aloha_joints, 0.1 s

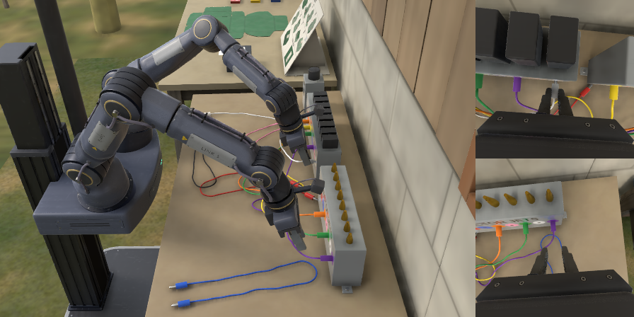R joints 13 33 -7 78 -10 44 -16, 588 -402 935, 34 0 -94, 0 -100 0, 27. L joints -12 63 23 66 -59 56 54, 638 -15 878, 35 0 -94, 0 -100 0, 12. Torso joints 481. Base. Camera 504 -1189 1741, -5 81 -59, 100 3 -4
[-0.217, 1.097, 0.400, 1.149, -1.035, 0.978, 0.942, 0.11, 0.235, 0.570, -0.131, 1.363, -0.179, 0.769, -0.287, 0.25, 0.481, 0.000, 0.000, 0.000]

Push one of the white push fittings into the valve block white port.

[-0.221, 1.118, 0.388, 1.105, -1.051, 0.958, 0.931, 0.00, 0.235, 0.575, -0.131, 1.358, -0.179, 0.771, -0.287, 0.25, 0.481, 0.000, 0.000, 0.000]
